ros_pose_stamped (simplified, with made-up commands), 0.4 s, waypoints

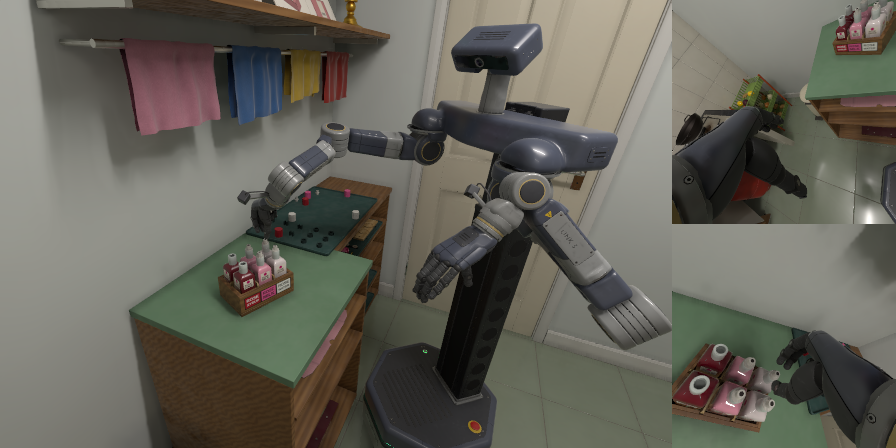R 623 -139 200, 1 -7 -100, 35 -93 6, 25, tips 15 27 125, 23 67 125, 6 67 126, -10 41 65, -21 39 59. L 293 295 264, 0 0 -100, -100 0 0, 96, tips 15 12 123, 21 -106 124, 4 -106 125, -13 -107 122, -28 -104 102. Base. Camera 677 765 678, -26 -85 -45, -96 28 4
right_pose: {position: {x: 0.6228, y: -0.1388, z: 0.2001}, orientation: {x: 0.983, y: 0.180, z: -0.001, w: 0.033}}
right_gripper: {position: 0.0249}
right_thumb: {thumb_x: 0.0148, thumb_y: 0.0269, thumb_z: 0.1248}
right_index: {index_x: 0.0234, index_y: 0.0668, index_z: 0.1249}
right_middle: {middle_x: 0.0064, middle_y: 0.0668, middle_z: 0.1255}
right_ring: {ring_x: -0.0099, ring_y: 0.0405, ring_z: 0.0654}
right_little: {little_x: -0.0211, little_y: 0.0393, little_z: 0.0591}
left_pose: {position: {x: 0.2931, y: 0.2946, z: 0.2640}, orientation: {x: 0.707, y: -0.707, z: 0.000, w: 0.001}}
left_gripper: {position: 0.0960}
left_thumb: {thumb_x: 0.0151, thumb_y: 0.0120, thumb_z: 0.1231}
left_index: {index_x: 0.0211, index_y: -0.1057, index_z: 0.1242}
left_middle: {middle_x: 0.0040, middle_y: -0.1062, middle_z: 0.1253}
left_ring: {ring_x: -0.0125, ring_y: -0.1069, ring_z: 0.1215}
left_little: {little_x: -0.0281, little_y: -0.1044, little_z: 0.1022}
base: {forward: 0.0000, left: 0.0000, turn_left: 0.000}

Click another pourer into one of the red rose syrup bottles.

right_pose: {position: {x: 0.5899, y: -0.2370, z: 0.1841}, orientation: {x: 0.993, y: 0.115, z: 0.016, w: 0.034}}
right_thumb: {thumb_x: 0.0146, thumb_y: 0.0270, thumb_z: 0.1248}
right_index: {index_x: 0.0232, index_y: 0.0673, index_z: 0.1249}
right_middle: {middle_x: 0.0064, middle_y: 0.0667, middle_z: 0.1256}
right_ring: {ring_x: -0.0099, ring_y: 0.0405, ring_z: 0.0662}
right_little: {little_x: -0.0207, little_y: 0.0393, little_z: 0.0595}
left_pose: {position: {x: 0.2931, y: 0.2940, z: 0.2641}, orientation: {x: 0.707, y: -0.707, z: 0.000, w: 0.000}}
